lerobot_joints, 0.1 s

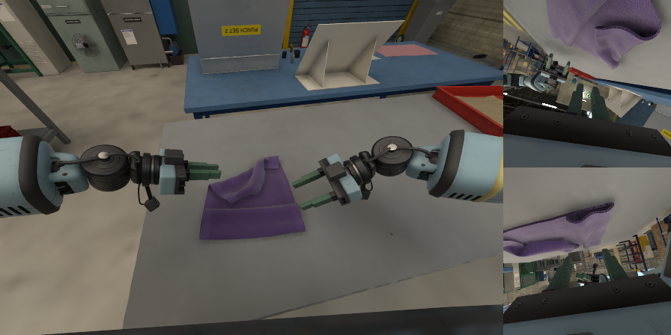R joints 119 60 -109 110 -36 42 -80, 452 -144 89, -7 84 -53, -100 -8 0, 55. L joints 126 53 -115 117 -23 11 -66, 497 72 140, 25 -89 -38, 93 33 -17, 16. Torso joints 377. Base. Head -3 48. Camera 204 -4 477, 67 -3 -74, -5 -100 0
{"right_j1.pos": 118.8, "right_j2.pos": 60.2, "right_j3.pos": -108.6, "right_j4.pos": 109.9, "right_j5.pos": -35.6, "right_j6.pos": 42.1, "right_j7.pos": -80.5, "right_grip.pos": 50, "left_j1.pos": 126.3, "left_j2.pos": 53.4, "left_j3.pos": -115.1, "left_j4.pos": 116.8, "left_j5.pos": -22.6, "left_j6.pos": 10.8, "left_j7.pos": -65.8, "left_grip.pos": 14, "t1.pos": 376.7, "forward.pos": 0.0, "left.pos": 0.0, "turn_left.pos": 0.0, "pan.pos": -3.0, "tilt.pos": 48.1}

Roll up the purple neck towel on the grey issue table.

{"right_j1.pos": 119.0, "right_j2.pos": 60.3, "right_j3.pos": -108.6, "right_j4.pos": 110.0, "right_j5.pos": -35.7, "right_j6.pos": 42.1, "right_j7.pos": -80.3, "right_grip.pos": 50, "left_j1.pos": 126.4, "left_j2.pos": 55.4, "left_j3.pos": -116.9, "left_j4.pos": 117.4, "left_j5.pos": -31.3, "left_j6.pos": 18.1, "left_j7.pos": -67.2, "left_grip.pos": 14, "t1.pos": 376.0, "forward.pos": 0.1, "left.pos": 0.0, "turn_left.pos": 0.0, "pan.pos": -3.0, "tilt.pos": 48.1}
